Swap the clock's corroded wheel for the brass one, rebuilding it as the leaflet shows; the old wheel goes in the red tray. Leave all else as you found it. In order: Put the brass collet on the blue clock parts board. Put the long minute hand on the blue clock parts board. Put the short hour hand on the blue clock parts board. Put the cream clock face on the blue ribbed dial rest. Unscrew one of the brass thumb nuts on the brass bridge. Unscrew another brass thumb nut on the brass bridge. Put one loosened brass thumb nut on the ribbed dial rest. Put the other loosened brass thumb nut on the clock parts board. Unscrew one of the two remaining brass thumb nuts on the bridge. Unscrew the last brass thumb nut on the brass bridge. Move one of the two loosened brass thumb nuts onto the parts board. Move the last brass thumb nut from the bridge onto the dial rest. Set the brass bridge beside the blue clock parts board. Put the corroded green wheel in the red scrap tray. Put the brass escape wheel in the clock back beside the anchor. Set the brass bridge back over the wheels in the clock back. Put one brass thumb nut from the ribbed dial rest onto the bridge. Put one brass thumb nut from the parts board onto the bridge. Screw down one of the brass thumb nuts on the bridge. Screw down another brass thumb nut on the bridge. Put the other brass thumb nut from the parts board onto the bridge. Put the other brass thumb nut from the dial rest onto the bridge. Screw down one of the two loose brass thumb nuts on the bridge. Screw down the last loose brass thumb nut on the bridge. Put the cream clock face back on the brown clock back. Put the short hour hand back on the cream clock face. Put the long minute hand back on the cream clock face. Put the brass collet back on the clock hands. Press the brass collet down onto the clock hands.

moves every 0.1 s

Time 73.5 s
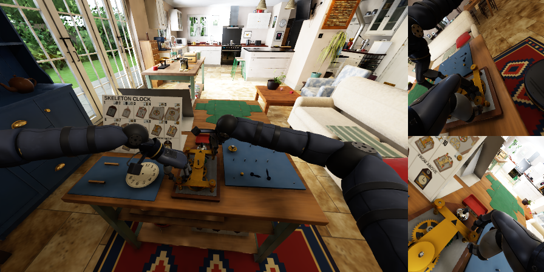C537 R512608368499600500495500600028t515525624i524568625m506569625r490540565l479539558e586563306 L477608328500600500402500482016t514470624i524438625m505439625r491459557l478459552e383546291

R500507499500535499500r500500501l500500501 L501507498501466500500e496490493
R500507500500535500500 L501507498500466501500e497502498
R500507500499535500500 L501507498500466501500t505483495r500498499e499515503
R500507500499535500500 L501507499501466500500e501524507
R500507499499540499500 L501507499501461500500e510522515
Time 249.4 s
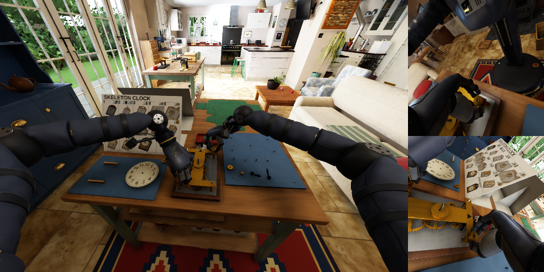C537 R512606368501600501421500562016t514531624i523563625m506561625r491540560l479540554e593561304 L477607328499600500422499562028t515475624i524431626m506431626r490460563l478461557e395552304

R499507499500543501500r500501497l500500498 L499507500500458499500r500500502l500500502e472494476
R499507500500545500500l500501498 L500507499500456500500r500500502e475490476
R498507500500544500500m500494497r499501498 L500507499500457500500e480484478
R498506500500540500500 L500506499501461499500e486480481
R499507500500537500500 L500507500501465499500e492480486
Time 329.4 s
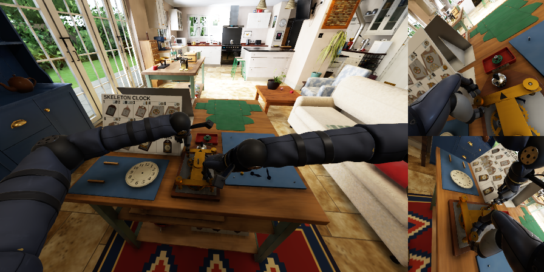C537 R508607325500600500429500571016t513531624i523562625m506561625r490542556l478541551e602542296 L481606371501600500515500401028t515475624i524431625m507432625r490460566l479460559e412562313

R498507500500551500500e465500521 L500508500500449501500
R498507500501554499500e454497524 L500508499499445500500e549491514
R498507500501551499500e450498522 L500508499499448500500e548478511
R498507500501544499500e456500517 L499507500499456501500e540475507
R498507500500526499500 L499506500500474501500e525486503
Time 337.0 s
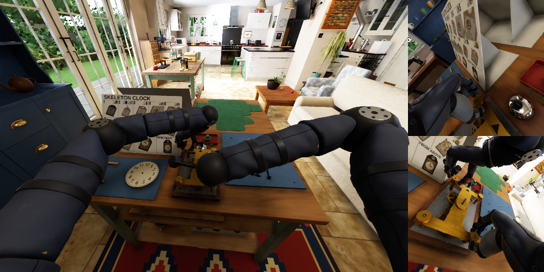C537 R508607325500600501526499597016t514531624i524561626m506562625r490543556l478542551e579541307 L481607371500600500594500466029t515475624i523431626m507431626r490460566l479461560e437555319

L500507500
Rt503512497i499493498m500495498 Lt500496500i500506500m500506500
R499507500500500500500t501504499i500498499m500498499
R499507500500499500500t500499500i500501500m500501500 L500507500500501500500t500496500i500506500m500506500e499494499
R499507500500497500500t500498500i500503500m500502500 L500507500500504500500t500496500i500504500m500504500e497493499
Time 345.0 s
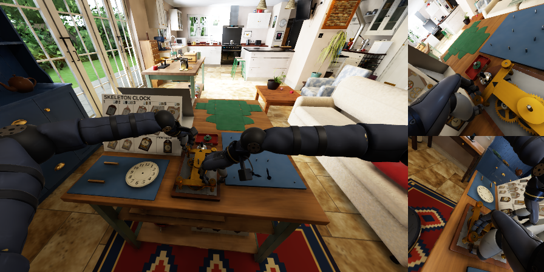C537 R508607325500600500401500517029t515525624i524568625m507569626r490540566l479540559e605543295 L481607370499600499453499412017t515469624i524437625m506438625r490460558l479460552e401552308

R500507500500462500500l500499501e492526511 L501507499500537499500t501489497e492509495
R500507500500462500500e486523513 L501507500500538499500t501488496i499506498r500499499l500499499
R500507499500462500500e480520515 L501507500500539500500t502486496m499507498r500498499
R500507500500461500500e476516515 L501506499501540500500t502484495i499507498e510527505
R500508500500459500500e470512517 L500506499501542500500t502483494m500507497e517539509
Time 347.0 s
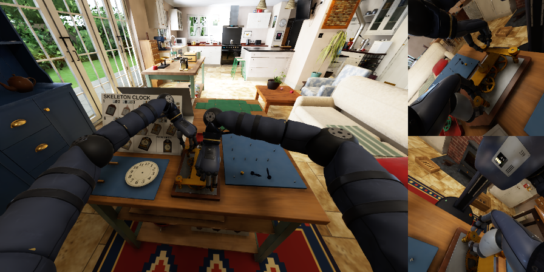C537 R508606325500600500481500402019t514530624i524564626m507563626r490540566l479539560e574556310 L481606371500600500412500547021t516473625i524436625m505438626r490458556l478459551e425566317

R500508499500512500500t501503499i499498499m500498499 L499507500500484500500t500503500i500495500m500496500
R500508500500521500500t502510497i499496499m500495498r500501498l500500498 L499508500500473500500t500503500i500497500m500494500r500500503l500500503
R500507500500531500500t502513496i499495498m500494498r500500497l501500497 L500508500500461501500t499502500i500498500r500501504l500501503
R500507499500538500500r500500497e534497489 L500507499500452501500m501497500r500502507l501502506e456499481
R500507499500539500500i499493498m500494498r500500497l501501497e535494487 L500506499500451500500t499500500r500501504e460492481
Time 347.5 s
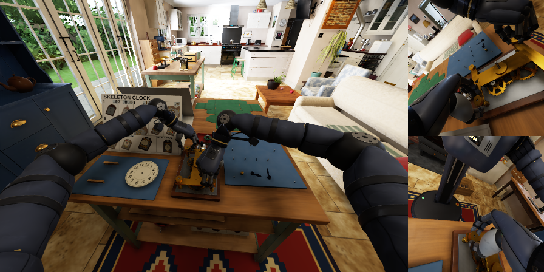C537 R508607325500600500442500419016t514531624i524563625m506562625r490540563l479539557e585557307 L481607371499600499400499494029t515475625i524432625m506431626r490459561l478460555e409568311

R500507499500536500500t503513496r500500497e530494487 L500506498501454499500r499500503l500500503
R500507499500534501500t503515495i498493498r500500497l500500498e530494485 L500507499501456499500r500500502l500500502
R500506499501534501500t504517495i498492498m499493498r500500497l500500498 L500507499500457499500r500500502
R500507499501534500500t504518494m499493497l500500498 L501507500500457500500r500500502e497497498
R500507499500533500500r500501497l500501498 L501507500500457500500l500500501e505500503
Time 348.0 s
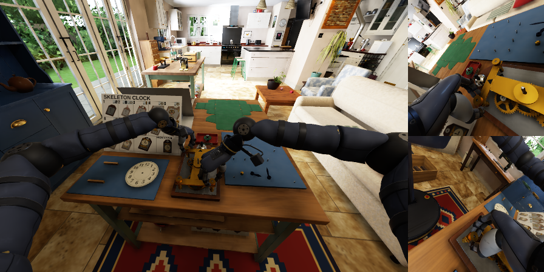C537 R508607325501600501403501477016t514531624i524563625m506561625r491540559l479540553e599552300 L481607370500600499442499418029t515475625i524432625m506431626r490459565l478461559e399564306

R500507499500534501500l500501498 L500507500500456500500r500501501e511497507
R500507499500536500500e510470488 L500507500500454500500e519496512
R500506499500536500500r499501499l500501499e502462490 L501507500500454501500e525497515
R499506499500533500500e496462492 L500507500500457501500e530498515
R499507499500530500500e494474495 L500508500500460501500e531499513
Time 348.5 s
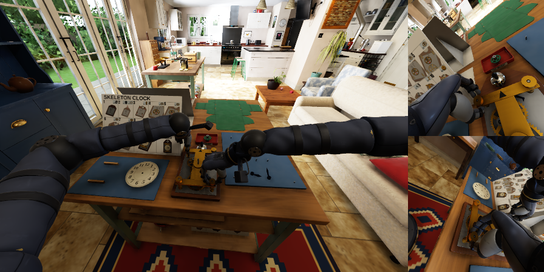C537 R508607325500600500406500533016t513531624i524563625m506561625r490542557l478541551e603537294 L481607370501600500512500401029t515475625i524432625m506431626r490460566l478461560e409562312

R499507499500530499500r500502499e498495500 L500508500500459501500e535500513
R500507499501533499500e497507505 L500507500499450501500e545501516
R500507500501532500500t507518495 L501507499499444501500e551491514
R499507500501519500500e494501505 L501508498499447501500e550478511
Re496500502 L500506499499457501500e539475507
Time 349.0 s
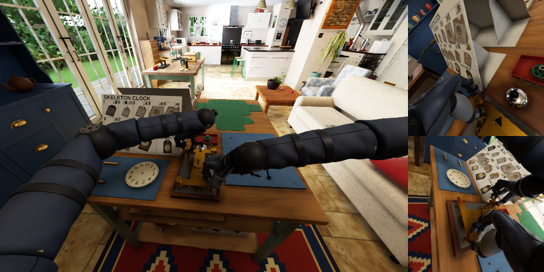C537 R508607325499600500434499575015t512532624i524563625m506562625r490543556l478542551e601537295 L481607370500600500588500453029t515475625i524432625m506431626r490460566l478461560e431558319

L499506499499475501500e523486502
hold
Rt509517494m500492497 L499507499500499500500
hold
L500507500
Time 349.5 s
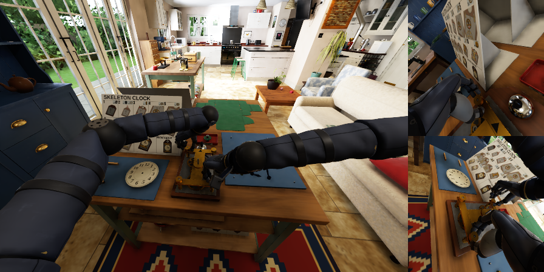C537 R508607325499600500434500575015t512532624i524562625m506562625r490543556l478542551e601537295 L481607370500600500594500466029t515475625i524432625m506431626r490460566l478461560e437555319

Rt506512497i499495498m500494498 Lt500494500i500505500m500506500
R499506500t501503500i500499500m500499500 L500507500500501500500
Rt500499500i500501500m500501500 L499506500500502500500t500495500i500505500m500506500e500494500
Rt500498500i500502500m500502500 L499506499500503500500t500499500i499501500m500501500e499493500
R500505500t501497500i500504500m500504500 L500507499500506500500t501493498i499503499m500503498r500500499l501500499
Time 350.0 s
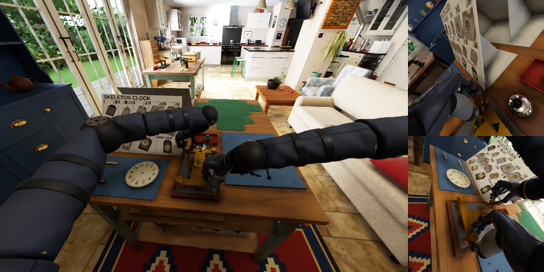C537 R508607325500600500434500575020t511529624i524564625m506564625r490543556l478542551e601536295 L481607370500600500593500462020t515471625i524436626m507436626r490460566l478461560e437553319

R500501500t501496500i500505500m500505500r500499501l500500501 L500507500500514500500t501486496i499506498m499506497r500500497l501500497
R500497500t502496500r500498504l500500503 L500507500500523500500t501484495i499508498m499507497
R500492500t502498500r500499503l500499503 L499506500500534499500i499508497r500500497l501500497
R502491502t502499500r500499506l501498505 L500506500500542499500t501485495i499509497m500507497r500500497e464492492
R507495506500498500500l500499503 L500507500500546500500t501484495i499510497r500500497l500500498e461492489
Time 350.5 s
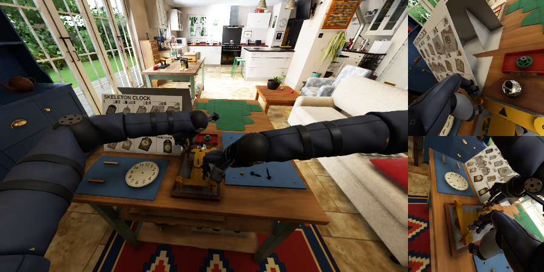C537 R508600325500600500433500575028t514525624i524569625m506568625r490541562l478540556e602533294 L481607371500600500558500418016t515469624i524437625m506438625r490460561l479461555e425551317

R512500508500496500500t501500500l500500503 L500506500500546500500t501483494m500508497r500500497l500500498e460496487
R513503509500496500500r500500502l500500502 L501506500500546500500r500500497l500500498e460500485
R510504508500497500500r500500502 L501507500500546499500l500499498e462504484
R505505504 L500506499500547499500r500499498l500499498e466506484
R502506501r500499501l501500501 L500506499500546499500e473506486
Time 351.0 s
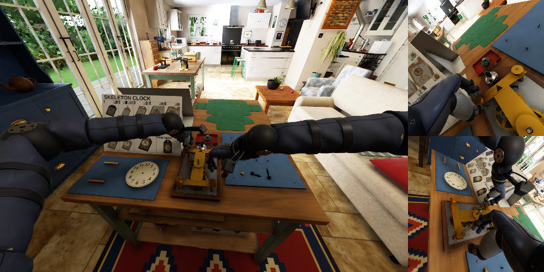C537 R513598329500600500430500571029t514525624i524569625m506568625r490541565l478540558e606533290 L481607370499600499476499403015t515468624i525437625m505438625r490460558l479460552e405551309

Rr500499501 L501506500500544499500t501485496i498508498m500507498l500499499e482505490
L501506500500541499500t501483494i498509497m500508497r499499499l500499499
R500507500l500499501 L500506500500538499500t501485495i498508497m501507497
L500506500500535499500t500488496i499506498m501504498r500499499
L501506499501523500500r500498499
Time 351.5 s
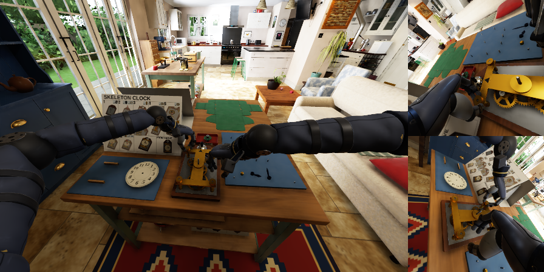C537 R513599329500600500430500571029t515525624i524569625m506568625r490540566l479539560e606533290 L481607371500600499423500437015t517469624i524437625m506439625r490459556l478458551e399556306

R500507499 L501506499501509500500t497488496
Lt497487496
Lt497485495i498508498m500505498
Lt497483495m500506498
Lt497482494i498509497
R501507499
R501507498 Lt497483494
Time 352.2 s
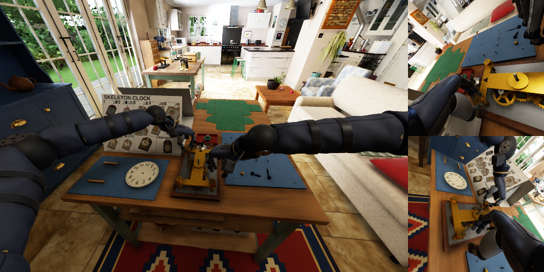C537 R513599329500600500430500571029t515525624i524569625m506568625r490540566l479539560e606533290 L481607371500600500418500443015t517468624i524437625m506439625r490457556l478458551e400557306

hold
hold
hold
L501506499500512500500
L501506499500523500500
L501506499500525500500t496483494
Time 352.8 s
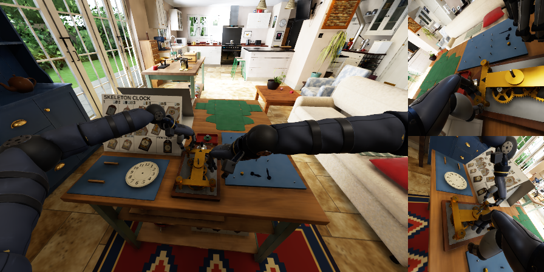C537 R513599328500600500430500571029t515525624i524569625m506568625r490540566l479539560e606533290 L481607371500600500410500457015t516469624i524438625m506439625r490457556l478458551e401559307

L501506499500520500500
L501506499500512500500
hold
hold
hold
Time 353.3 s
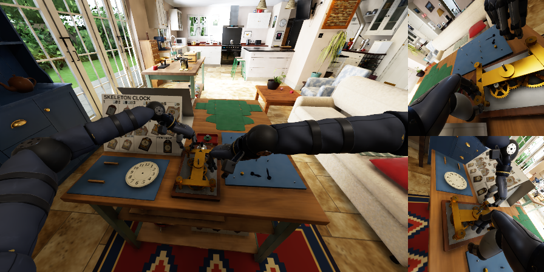C537 R513599328500600500430500571029t515525624i524569625m506568625r490540566l479539560e606533290 L481607371500600500403500474015t516468624i524437625m505439625r490457556l478458551e403562309

L501506499499512500500t494483494e508501504
L501506499499524500500e517501509
L501507499500526500500
L501506498500522500500
L501506498500513500500
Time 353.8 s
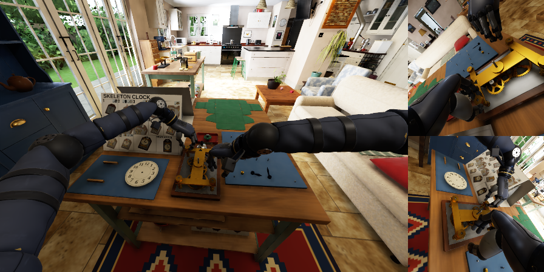C537 R513597328500600500430500571029t515525624i524569625m506568625r490540566l479539560e606532289 L481606371501600500400501507015t516469624i524437625m505440625r490457556l478458551e410562312

hold
hold
L501507498500513501500
L501507498500525501500
L501507498499526501500
